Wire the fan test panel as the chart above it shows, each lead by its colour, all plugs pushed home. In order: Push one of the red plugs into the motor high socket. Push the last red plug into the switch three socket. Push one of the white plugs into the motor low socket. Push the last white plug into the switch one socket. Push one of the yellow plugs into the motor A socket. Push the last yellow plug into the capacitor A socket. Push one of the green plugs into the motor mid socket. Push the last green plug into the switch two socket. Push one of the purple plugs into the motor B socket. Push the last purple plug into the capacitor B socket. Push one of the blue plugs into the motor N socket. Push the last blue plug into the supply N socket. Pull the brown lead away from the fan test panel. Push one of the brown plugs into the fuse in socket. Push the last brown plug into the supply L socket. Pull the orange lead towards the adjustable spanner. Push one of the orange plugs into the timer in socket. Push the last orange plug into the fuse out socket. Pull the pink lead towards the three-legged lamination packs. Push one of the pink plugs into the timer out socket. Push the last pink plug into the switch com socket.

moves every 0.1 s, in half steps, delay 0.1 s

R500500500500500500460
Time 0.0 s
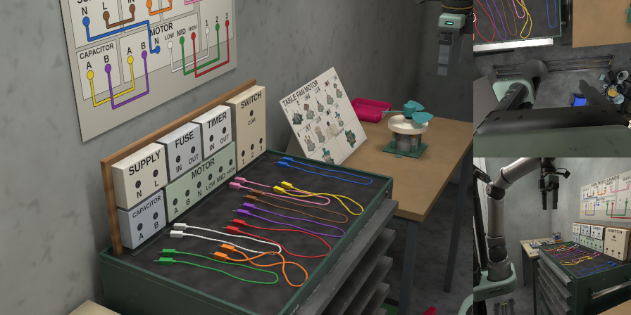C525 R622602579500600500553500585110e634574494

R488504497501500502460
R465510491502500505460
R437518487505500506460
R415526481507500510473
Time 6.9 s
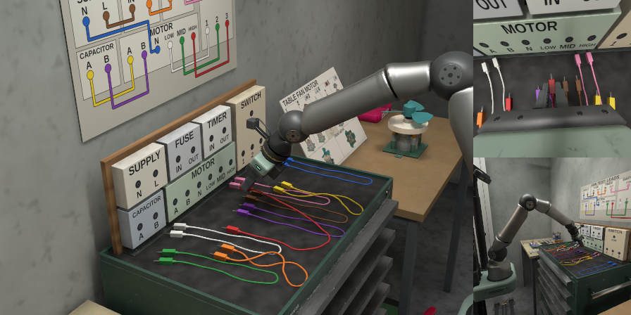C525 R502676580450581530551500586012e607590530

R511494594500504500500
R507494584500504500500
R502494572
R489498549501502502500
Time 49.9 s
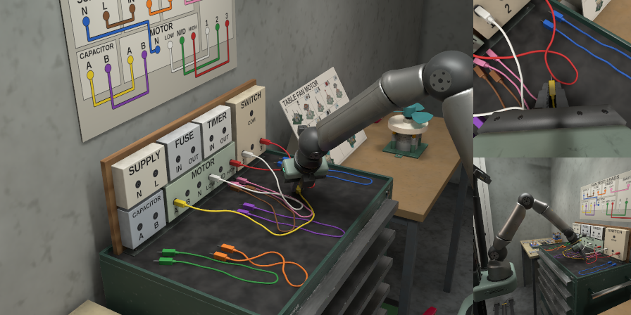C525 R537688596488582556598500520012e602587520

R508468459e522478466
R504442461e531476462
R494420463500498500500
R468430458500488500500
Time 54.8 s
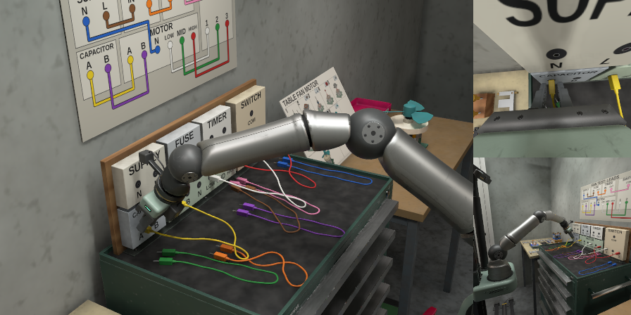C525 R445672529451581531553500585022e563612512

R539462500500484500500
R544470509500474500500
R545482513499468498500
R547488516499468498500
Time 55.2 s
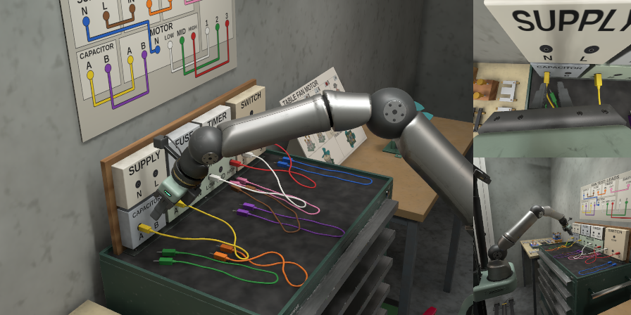C525 R454665530447581523540500592022e573603516

R548490514499468498500e556484551
R544492515499470498500
R538492516497474499500
R527492507498478501500
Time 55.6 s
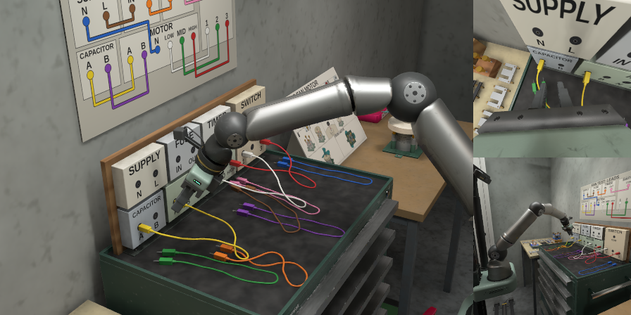C525 R464662533443582510517500598022e585599526

R520496506500486500500
R511500504
R503500501500498500500
R500500500500498500500
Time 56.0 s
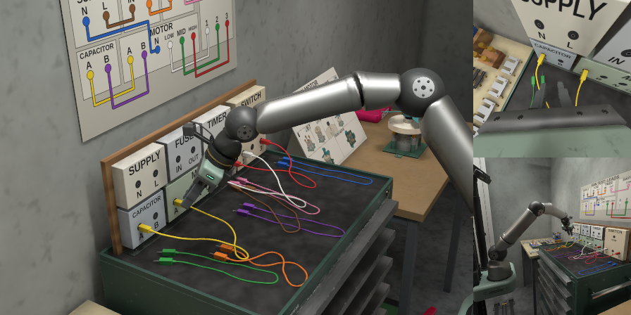C525 R467661534443582505508500600022e590599531

hold
R500500500
hold
R500502500
R500506489
R501514478500502500500
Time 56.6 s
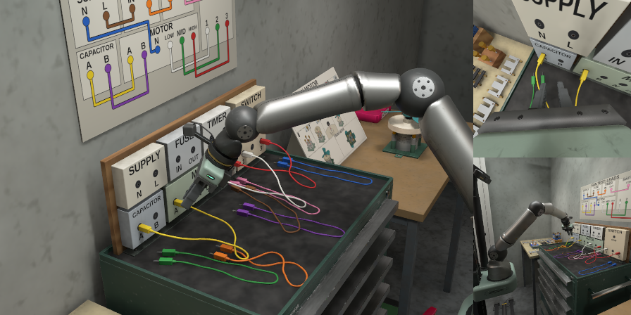C525 R468662534443582505508500600022e591599531

R502520466500504500500
R501522462500506500500
R500520467
R501514478499502498500
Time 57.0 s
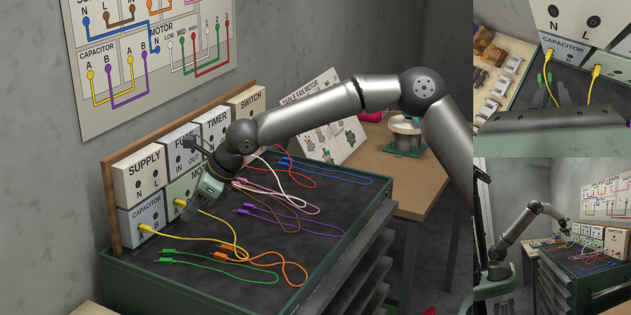C525 R468666527443582506511500599022e589597527

R501508488
R499504494500502500500
hold
hold
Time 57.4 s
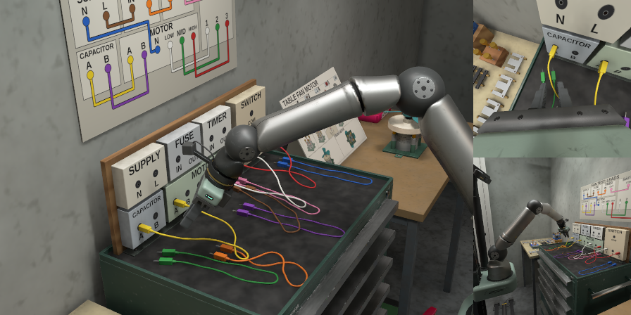C525 R468668524443582507512500599022e588596525

hold
R502506519
R502516534
R499534536
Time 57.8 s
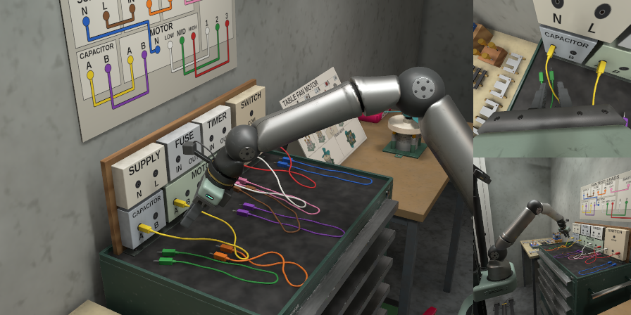C525 R468669527443582507512500599022e589597525

R493550527
R490558516
R487554506
R482536495
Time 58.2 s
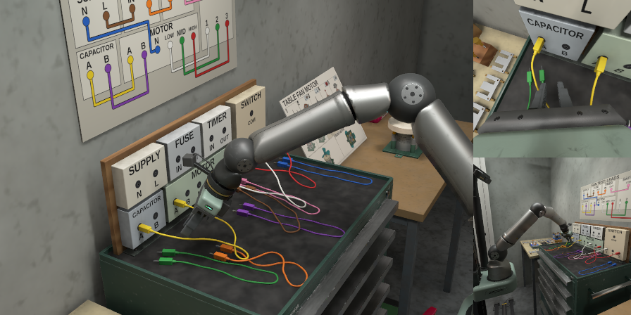C525 R466680532443582507512500599022e586601529

R477520488
R477510482e479516496
R476506480
R477504482
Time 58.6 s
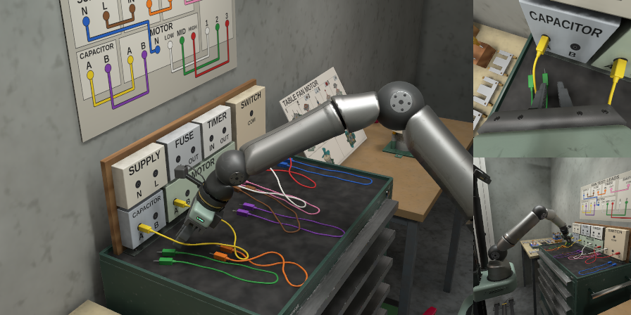C525 R461684529443582507512500599022e580605529

R477504484
R484500490
hold
R500500500
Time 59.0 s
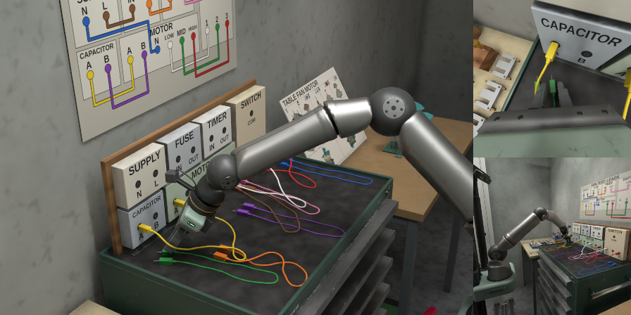C525 R457685526443582507512500599022e576607527

hold
hold
R498508501
R496514502
R496516502
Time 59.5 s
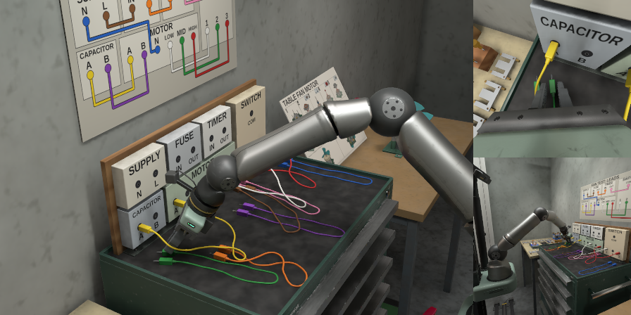C525 R457686526443582507512500599022e576607527

R498514501
R499510498
R499506498
hold
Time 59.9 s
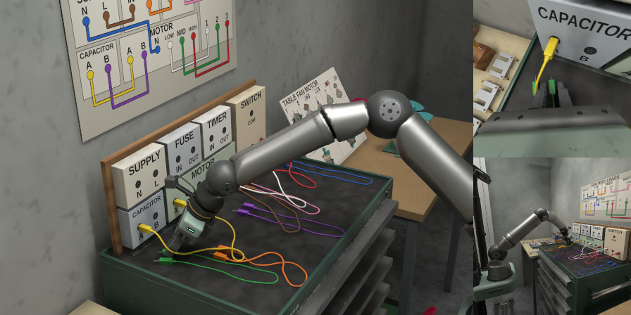C525 R457688526443582507512500599022e575609527

hold
R500500500500500500478
hold
hold
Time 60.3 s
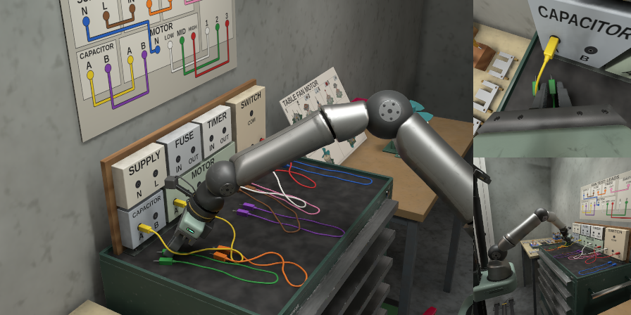C525 R457689526443582507512500599012e575609527

hold
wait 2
R503490516
R508478532
R510462533
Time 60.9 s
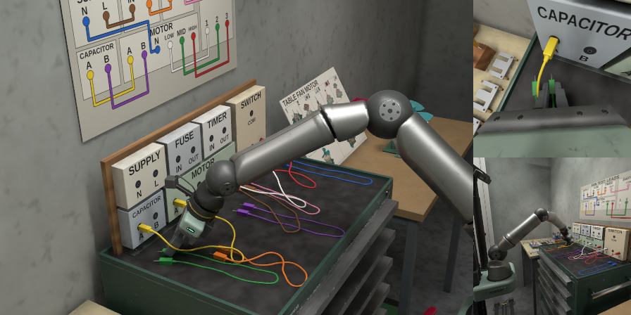C525 R457688528443582507512500599012e575609528

R512448526
R517428519
R529418524500502500500
R551440541500510500500e554462504
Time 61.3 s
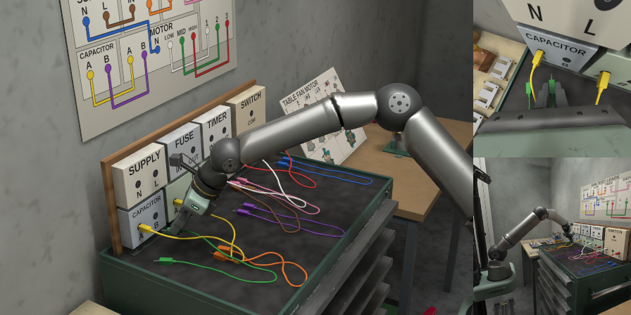C525 R460676534443582507512500599012e581605530

R571474560500518500500e564460506
R574492576500520500500e560468506
R565498585500518500500e550478508
R545500596500518500500e533494516
